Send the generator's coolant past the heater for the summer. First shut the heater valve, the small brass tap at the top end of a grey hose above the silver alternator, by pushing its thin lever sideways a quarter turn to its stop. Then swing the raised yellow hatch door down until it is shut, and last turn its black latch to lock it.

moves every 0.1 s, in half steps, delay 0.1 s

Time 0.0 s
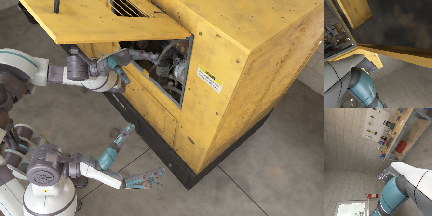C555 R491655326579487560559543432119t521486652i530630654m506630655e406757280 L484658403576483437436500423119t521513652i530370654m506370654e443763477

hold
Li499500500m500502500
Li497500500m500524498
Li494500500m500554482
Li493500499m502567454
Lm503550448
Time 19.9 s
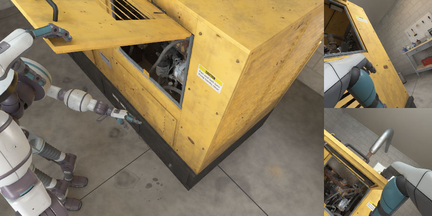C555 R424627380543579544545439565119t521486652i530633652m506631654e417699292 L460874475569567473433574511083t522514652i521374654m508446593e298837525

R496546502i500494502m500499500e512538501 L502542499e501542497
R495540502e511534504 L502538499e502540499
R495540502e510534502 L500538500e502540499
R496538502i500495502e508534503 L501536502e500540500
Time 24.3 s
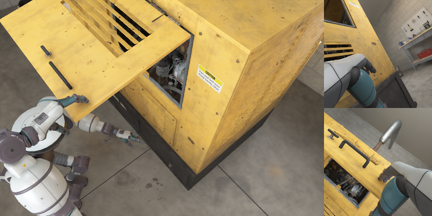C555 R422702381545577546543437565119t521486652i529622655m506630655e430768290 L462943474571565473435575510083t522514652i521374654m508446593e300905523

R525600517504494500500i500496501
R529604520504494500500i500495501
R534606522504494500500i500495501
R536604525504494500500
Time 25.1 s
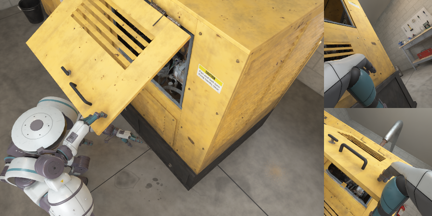C555 R434742391543571556536430562118t521486652i530619656m506630655e439810285 L462943474571565473435575511083t522514652i521374654m508446593e300905523

R551594538501494502500i499494502
R554592541501496502500
R556590545503496501500i500499500e499602527
R557588547i500503499m499499500e499600531
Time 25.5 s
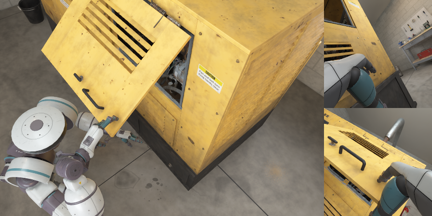C555 R444761399542569559534428561116t521486652i529614658m506631654e440832287 L462943474571565473435575511083t522514652i521374654m508446593e300905523

R560584550503498501500i500510497
R562580553504498498500i501513497
R563578555504500500500i501511497
R565576556503500501500i501507498m499498501
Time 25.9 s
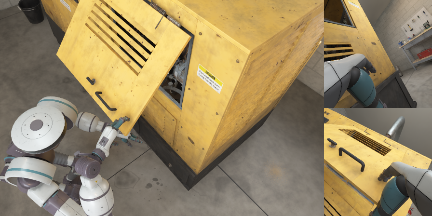C555 R456777409541566563531425558119t521486652i530625655m506631654e438853294 L462943474571565473435575511083t522514652i521374654m508446593e300905523

R568572557503500501500i500502499
R569568561503500501500
R572566562502500499500m500496501
R573562563502500499500
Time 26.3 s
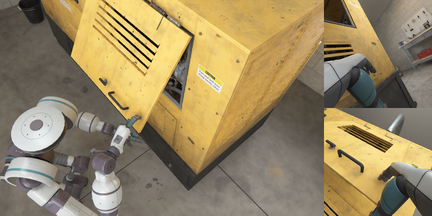C555 R469791421542564565531423556119t521486652i530625655m505633654e436868303 L462943474571565473435575511083t522514652i521374654m508446593e300905523

R576558564503502501500m500495502
R576552566
R580548569501502502500m499495501
R580544569503502501500
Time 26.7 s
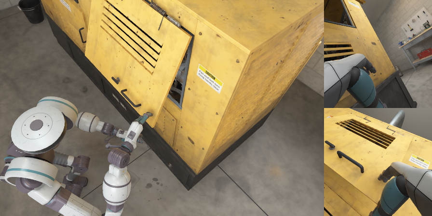C555 R484801434543562566530421554119t521486652i530625655m506630655e436877313 L462943474571565473435575511083t522514652i521374654m508446593e300905523

R580540569
R581532571500502500500m499499500
R580526569502502499500m500500501e524490548
R576520566502504499500m500501500e527470525
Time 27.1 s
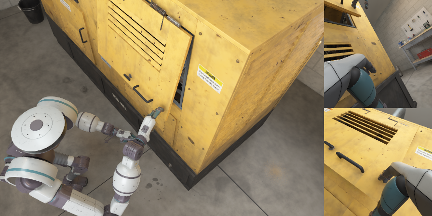C555 R501808448543560567530420552119t521486652i530625655m505627655e439880325 L462943474571565473435575511083t522514652i521374654m508446593e300905523

R568516557m500502500e532450503
R557510549500502500500m499503500e528454505
R546510538m499504500e521470512
R536508532501502502500m499504500e518468505
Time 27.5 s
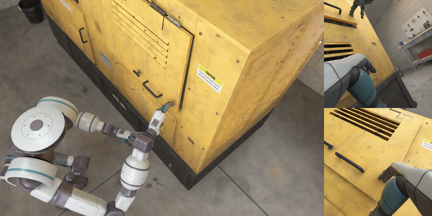C555 R514811460545559567530419551119t521486652i530625655m506627655e445873328 L462943474571565473435575510083t522514652i521374654m508446593e300905523

R525504521m499504500e515468495
R513504509e508480494
Rm498508500
Rm498510500
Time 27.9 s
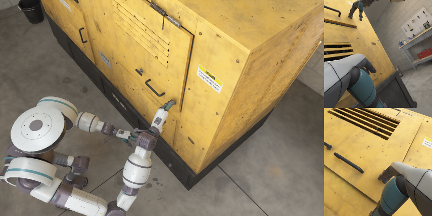C555 R516810462546557568530418549118t521486652i530625655m507624655e447868328 L462943474571565473435575511083t522514652i521374654m508446593e300905523

R510508507497500503500m498512499
Rm498513499
Rm497514499
Rm497515499
Rm497516498
Rm497518498
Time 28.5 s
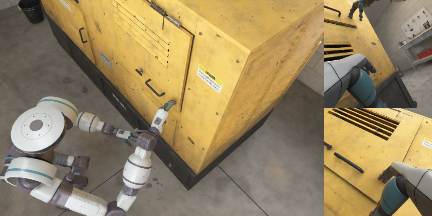C555 R516811462546557568529418549118t521486652i530625655m507625655e447868328 L462943474571565473435575511083t522514652i521374654m508446593e300905523

Rm496518498
Rm496519497
Rm496520497
Rm496521496
Rm496522496
Rm496523496
Rm495524496
Rm495525495
hold
Rm495526494
hold
Rm495527494
Rm495528493
Rm495529493
hold
R513502509m495530492
hold
Rm494531492
Rm494531491
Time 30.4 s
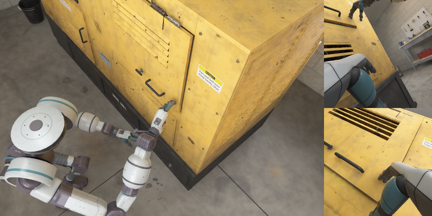C555 R516811462546557568529418549119t521486652i530625655m506627655e447869328 L462943474571565473435575511083t522514652i521374654m508446593e300905523

Rm494532491
hold
Rm494533491
Rm494533490
hold
Rm494533490
Rm494532490
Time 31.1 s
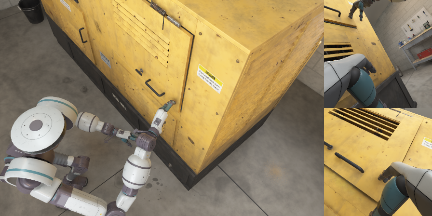C555 R516811462546557568529418549119t521486652i530625655m506630654e447869328 L462943474571565473435575511083t522514652i521374654m508446593e300905523

hold
R506504504
R485504487m494528492
R459502473m495523493
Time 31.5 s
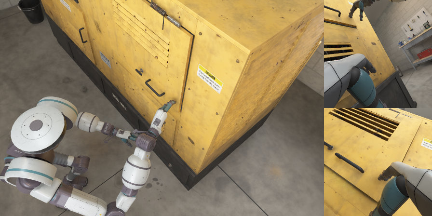C555 R515811461546556568529417548119t521486652i530625655m504641652e446869327 L462943474571565473435575511083t522514652i521374654m508446593e300905523

R431498470497498503500m498511496
R418496489502498499500m504483507
R423498533505498496500m505477508
R432500573506496495500m505476508
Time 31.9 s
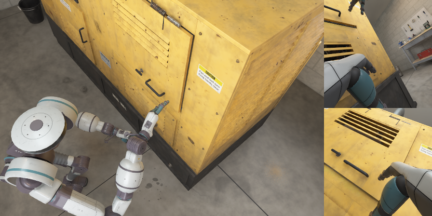C555 R501811458546556569529417548119t521486652i530625655m502651650e442874323 L462943474571565473435575511083t522514652i521374654m508446593e300905523

R437498588506494493500m502485503
R438496586507496492500
R437496584507496492500
R439500587507496492500
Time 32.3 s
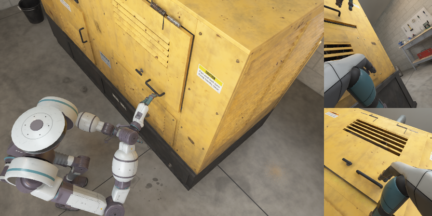C555 R488810475547550573523414545119t521486652i530625655m506631655e441882339 L462943474571565473435575511083t522514652i521374654m508446593e300905523

R441498587509496491500
R440496585509496491500e488522576
R440496585507496492500e505494550
R446498584507496492500e519472533
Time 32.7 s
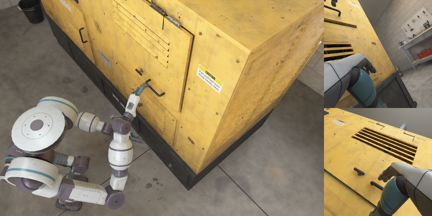C555 R475809494547543577517410540119t521486652i530625655m506631655e438889357 L462943474571565473435575510083t522514652i521374654m508446593e300905523

R461498584508496494500e528460527
R488500574506496495500e533450520
R518500558e537440505
R536502541e536440497
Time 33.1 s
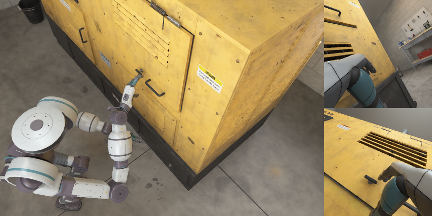C555 R469809511547537580512407536119t522486652i530625655m506631655e443882364 L462943474571565473435575510083t522514652i521374654m508446593e300905523

R537504529e530448493
R527512521i500505498e522464490
R513520509i500505498e513478485
R511532506e508486483
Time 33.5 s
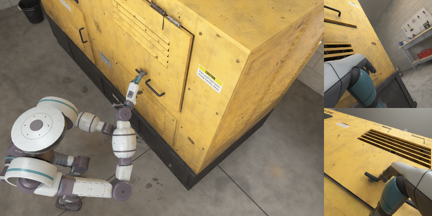C555 R474809516547535581511407535119t521486652i530626655m506630654e449872363 L462943474571565473435575511083t522514652i521374654m508446593e300905523

R511536506e506488484
R510536507i501501500m499498501e505492487
R510534507i501498501
R508530507i502496501m499497501
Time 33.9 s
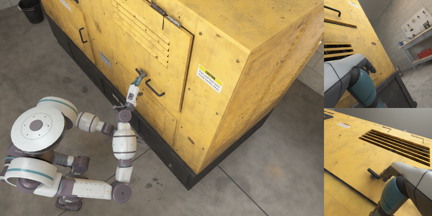C555 R474814516547534581510406533119t522486652i529635652m507632654e449872360 L462943474571565473435575511083t522514652i521374654m508446593e300905523

R507528510i502493503
R505528511i502489504m498496501
R502528514i502486506m498495502e510484498
R499526518i503483507e514474496
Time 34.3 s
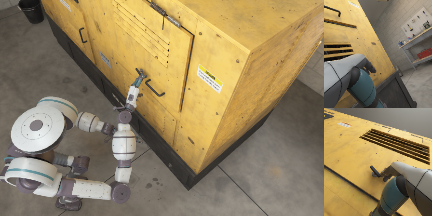C555 R474817517547534581511406533119t521486652i529640649m507632654e447875361 L462943474571565473435575511083t522514652i521374654m508446593e300905523

R498524519i503483506m498495502e516470497
R497522521i504483506e517468499
R496520524i504485505e521466502
R494518525i504490503e521462502
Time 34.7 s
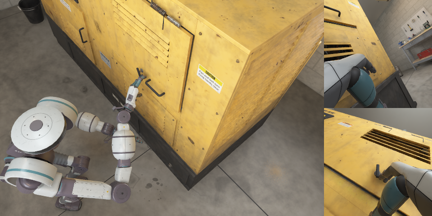C555 R473819518548533581511406532119t521486652i528625655m505629655e448875361 L462943474571565473435575511083t522514652i521374654m508446593e300905523

R492516526i504495502m500499501e523456503
R492510526i505498501e523452503
R494504525i505506499m500501501e526448504
R494502525i505509498m501502501e526448504
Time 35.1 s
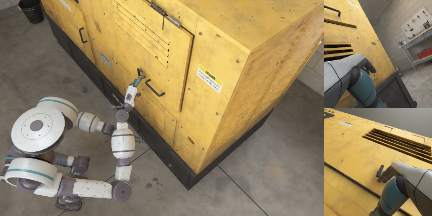C555 R471820520548533581512406532115t522486652i528616657m505627655e449873362 L462943474571565473435575511083t522514652i521374654m508446593e300905523

Ri506513497
R503504512i507516496m501505500e524452489
R517504494i508518495m500505500e528442470
R527500481i507519494m499505500
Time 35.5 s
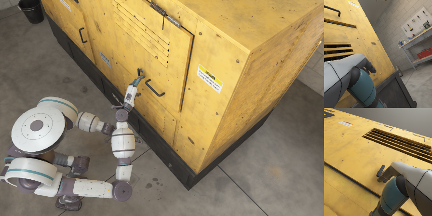C555 R471820520548534581512406532116t522486652i529618657m507628655e450870362 L462943474571565473435575511083t522514652i521374654m508446593e300905523

R529496476i505519493
R521500479i502512495
Ri496501499m496503500
Ri495498501m496503500
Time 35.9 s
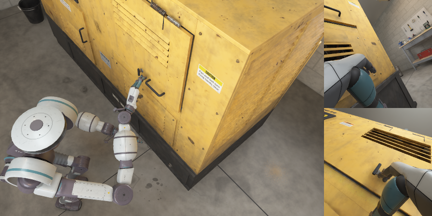C555 R474820516547535581510407535119t522486652i535633652m508631655e452865355 L462943474571565473435575511083t522514652i521374654m508446593e300905523

Ri496497501m495502500
hold
hold
Rm496502500
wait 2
Rm497501500
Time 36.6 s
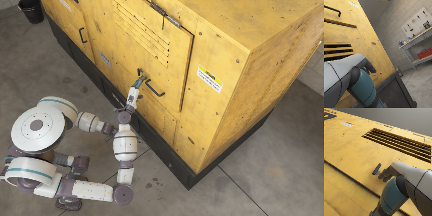C555 R474820516547535581510407535119t522486652i530630654m505631655e453864354 L462943474571565473435575511083t522514652i521374654m508446593e300905523

hold
R505504496
R487504482
R465502467
R444498455m502499500e498500461
R436500448e495502456
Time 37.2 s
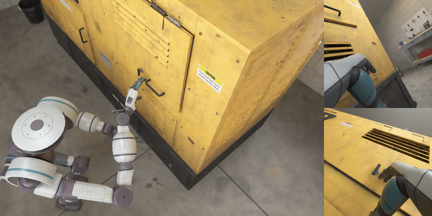C555 R471820513547536580511407535119t522486652i530630654m503632655e452865351 L462943474571565473435575510083t522514652i521374654m508446593e300905523

R433500445e493506455
R435500444m501499500e489508457
R436500448e491508460
R441500452e491508467
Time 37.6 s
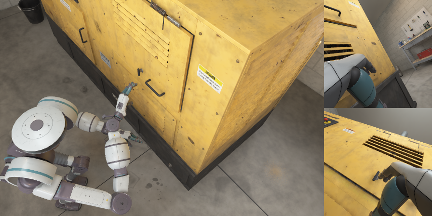C555 R457820501547537580512407536119t522486652i530630654m505631655e451867342 L462943474571565472435575510083t522514652i521374654m508446593e300905523

R453502460e492506473
R464500470
R482500484
R494500496
